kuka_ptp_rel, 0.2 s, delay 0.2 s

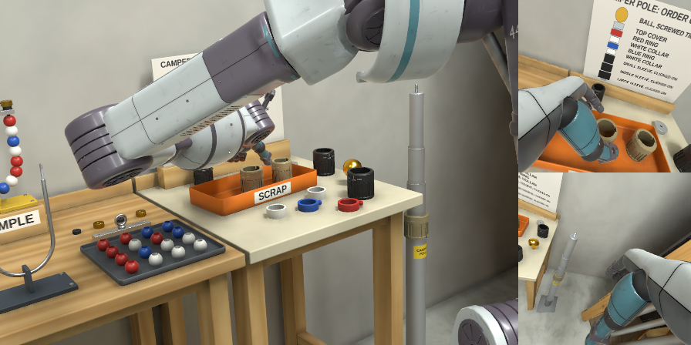R joints 7 106 9 134 70 -56 58, 539 -363 1167, 0 0 -100, 100 0 0, 119, tips 21 -14 152, 30 130 154, 6 130 155. L joints 55 56 -59 107 10 -56 130, 774 282 926, 54 -46 -70, -65 -76 0, 47, tips 21 -12 153, 22 -106 155, 9 -54 90. Torso joints 526. Camera -815 522 1367, 95 -15 -29, -18 -98 -7

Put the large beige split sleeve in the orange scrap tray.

R: PTP_REL {A1 0.57, A2 -0.14, A3 -0.12, A4 0.31, A5 0.02, A6 -0.35, A7 0.08}
L: PTP_REL {A1 0.85, A2 -4.37, A3 -1.38, A4 1.08, A5 -1.92, A6 -3.51, A7 -0.03}
L: GRIP(54.9)
L: SET_index({index_x 0.1, index_y 1.1, index_z 0.1})
